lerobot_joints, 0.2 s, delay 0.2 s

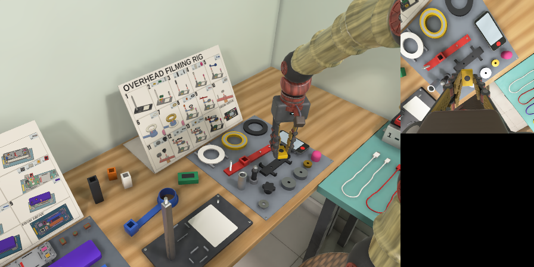R joints 32 -1 26 108 -1 46 5, 426 -250 111, 1 -2 -100, -59 -81 1, 29. Torso joints 63. Base. Camera 32 440 795, 57 -52 -64, -67 -74 0
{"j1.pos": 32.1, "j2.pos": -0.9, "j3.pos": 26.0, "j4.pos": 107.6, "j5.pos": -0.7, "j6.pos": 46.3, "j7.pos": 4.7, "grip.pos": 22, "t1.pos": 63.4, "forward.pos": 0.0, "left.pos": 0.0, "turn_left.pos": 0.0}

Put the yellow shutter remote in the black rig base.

{"j1.pos": 20.4, "j2.pos": -8.4, "j3.pos": 27.1, "j4.pos": 115.6, "j5.pos": -0.2, "j6.pos": 45.2, "j7.pos": 34.3, "grip.pos": 15, "t1.pos": 63.4, "forward.pos": -0.2, "left.pos": 0.0, "turn_left.pos": 0.0}
